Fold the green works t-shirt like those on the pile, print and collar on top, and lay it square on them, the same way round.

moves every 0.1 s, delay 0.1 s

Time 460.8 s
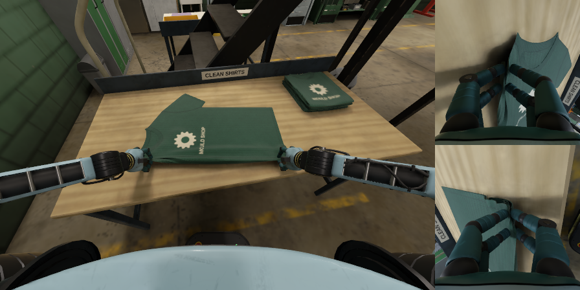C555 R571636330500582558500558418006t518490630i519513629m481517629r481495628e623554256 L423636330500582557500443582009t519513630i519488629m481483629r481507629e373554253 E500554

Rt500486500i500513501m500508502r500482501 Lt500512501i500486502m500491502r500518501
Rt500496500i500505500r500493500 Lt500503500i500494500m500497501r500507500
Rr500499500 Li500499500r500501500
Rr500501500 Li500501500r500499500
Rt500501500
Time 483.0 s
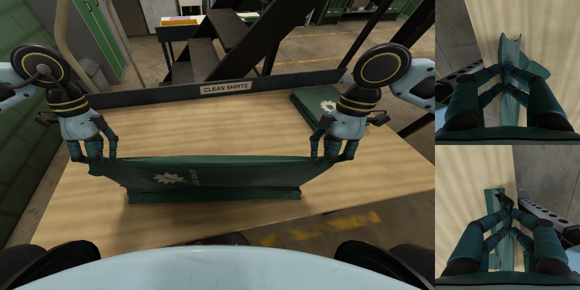C555 R571585300500596471500471404001t518494631i519512632m481512632r481494631e621542259 L423585301500596472500528596000t518501629i519484630m481486629r481502627e374544258 E500554

R500487487 L500487486497500500500
R500492491498500500500
L500495495
hold
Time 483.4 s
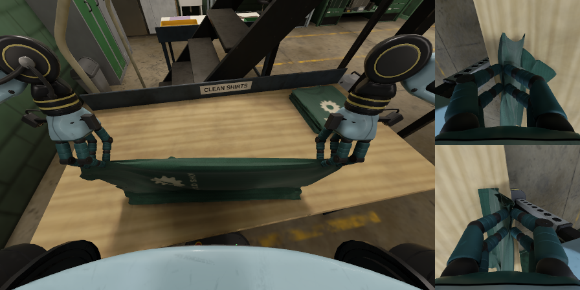C555 R571581296500595469500469405001t518495631i519512632m481512632r481494631e622541257 L423581297500595469500531595000t518501629i519484630m481486629r481502627e374544257 E500554

hold
hold
hold
hold
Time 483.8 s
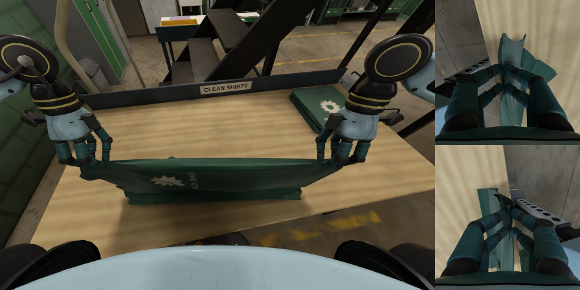C555 R571581296500595469500469405001t518495631i519512632m481512632r481494631e622541257 L423581297500595469500531595000t518501629i519484630m481486629r481502627e374543257 E500554

hold
hold
hold
hold
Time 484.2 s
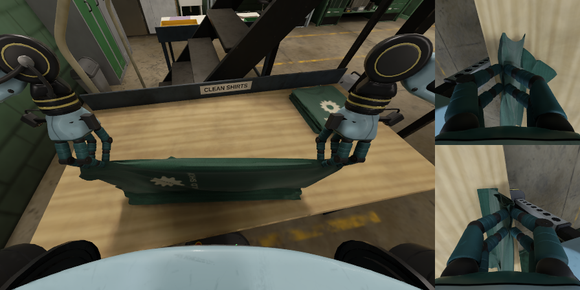C555 R571581296500595469500469405001t518495631i519512632m481512632r481494631e622541257 L423581297500595469500531595000t518501629i519484630m481486629r481502627e374543257 E500554

hold
hold
hold
hold
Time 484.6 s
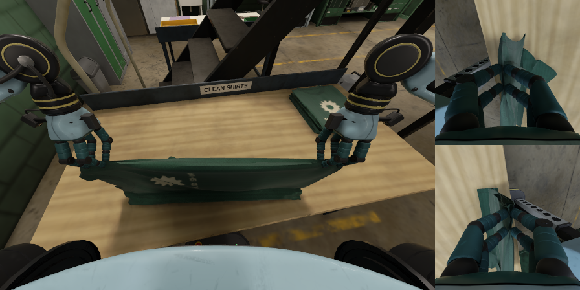C555 R571581296500595469500469405001t518495631i519512632m481512632r481494631e622541257 L423581297500595469500531595000t518501629i519484630m481486629r481502627e374543257 E500554

hold
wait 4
R500500495501500500500 L500500495501501500500
R500500492503500500500 L500501492502501500500
R501501489504500500500 L500501488503500500500
